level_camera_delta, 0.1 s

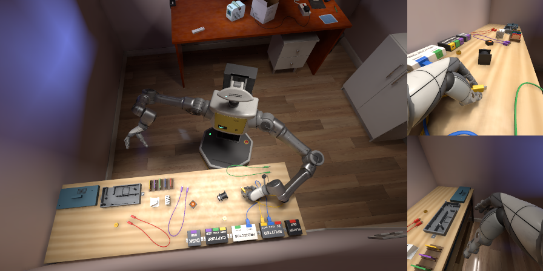R -465 1091 481, 0 82 -57, -100 0 1, 104, tips 9 -10 133, 25 112 135, 6 113 135, -11 113 131. L 235 1319 243, -42 82 39, 70 1 72, 6, tips 16 -35 134, 16 -67 136, 7 -47 80, -11 -43 72. Base. Camera 1335, -3 89 45, 100 3 0

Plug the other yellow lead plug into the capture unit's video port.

R499501500500500500500i500500500m500500500r500500500 L501501500500500500501t500501500i500500500m500500500r500500500 B500500500
